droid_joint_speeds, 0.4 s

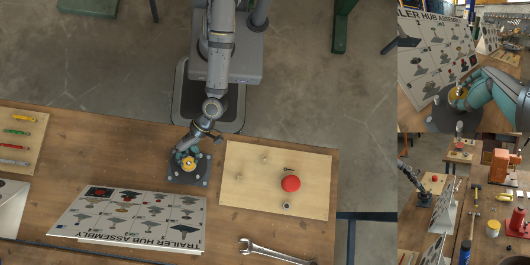R joints -6 5 -5 122 107 -28 -32, 535 -63 117, 59 17 -79, 27 -96 0, 20, tips 12 16 104, 12 60 105, 5 38 53. Torso joints 503. Base. Camera 685 -26 1172, -23 -1 -97, -8 100 1

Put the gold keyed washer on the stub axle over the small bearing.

[0.00, 0.00, 0.00, 0.01, -0.02, 0.00, 0.02, 0.72, -0.002, -0.033, 0.006, -0.004, 0.032, 0.007, 0.000, 0.000, 0.000, 0.000, 0.000, 0.000, 0.000]
